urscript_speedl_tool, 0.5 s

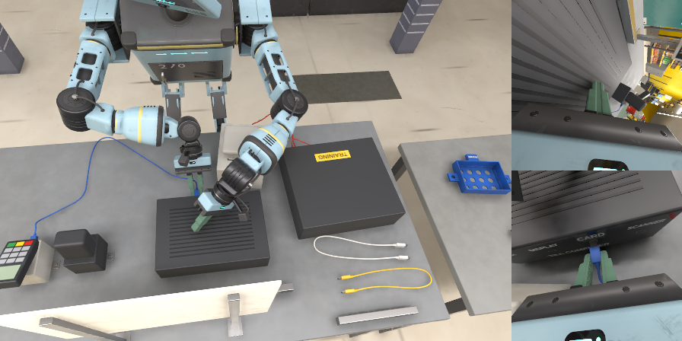R -144 966 503, 10 77 -63, -99 2 -14, 16. L -126 912 361, -57 69 -45, -55 -72 -41, 0. Base. Camera 1012, 4 85 52, 100 -5 0

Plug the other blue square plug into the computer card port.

speedl(in_tool([0.037, 0.000, 0.030, 0.00, 0.00, 0.00]), a=5) # right
rq_move(255) # right
speedl(in_tool([0.000, 0.000, 0.000, 0.00, 0.00, 0.00]), a=5) # left
rq_move(255) # left
set_base([-0.001, 0.000, -0.001])
